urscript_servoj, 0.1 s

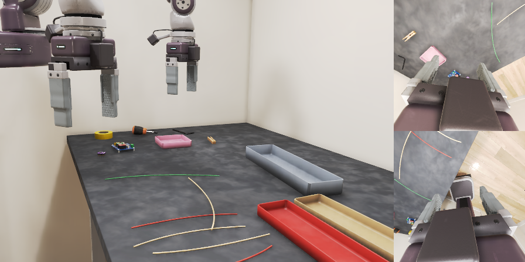R joints -20 36 27 80 0 37 21, 476 -33 197, 0 0 -100, 0 -100 0, 94. L joints 31 34 19 97 0 30 -31, 407 395 202, 0 0 -100, 0 -100 0, 94. Torso joints 882. Camera 907 -466 296, -46 87 -21, 88 47 1
servoj([-0.3570, 0.6301, 0.4705, 1.3898, -0.0018, 0.6515, 0.3581]) # right
rq_move(0) # right
servoj([0.5354, 0.5978, 0.3319, 1.6906, 0.0014, 0.5221, -0.5369]) # left
rq_move(0) # left
set_torso([0.882])

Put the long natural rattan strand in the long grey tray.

servoj([-0.3559, 0.6212, 0.4656, 1.3925, -0.0013, 0.6629, 0.3568]) # right
servoj([0.5341, 0.5861, 0.3267, 1.6940, 0.0011, 0.5355, -0.5351]) # left
set_torso([0.857])
